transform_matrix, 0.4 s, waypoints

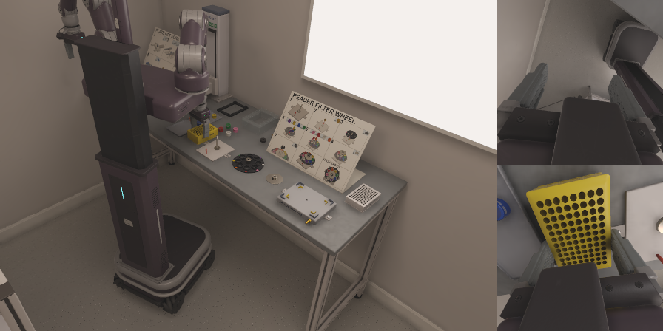R 267 -80 40, -1 0 -100, -35 -94 1, 85. L 174 529 306, 0 0 -100, 0 -100 0, 94. Base. Camera -1068 -959 1014, 73 33 -59, 44 -89 4
right matrix: 0.936 -0.352 -0.006 0.267 -0.352 -0.936 -0.004 -0.080 -0.005 0.006 -1.000 0.040; gripper: 0.085
left matrix: 1.000 0.000 -0.001 0.174 0.000 -1.000 -0.002 0.529 -0.001 0.002 -1.000 0.306; gripper: 0.094
base: 0.000 0.000 0.000

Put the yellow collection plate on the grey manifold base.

right matrix: 0.936 -0.352 -0.007 0.267 -0.352 -0.936 -0.006 -0.080 -0.004 0.008 -1.000 0.046; gripper: 0.075
left matrix: 1.000 0.000 -0.001 0.174 0.000 -1.000 -0.001 0.529 -0.001 0.001 -1.000 0.306
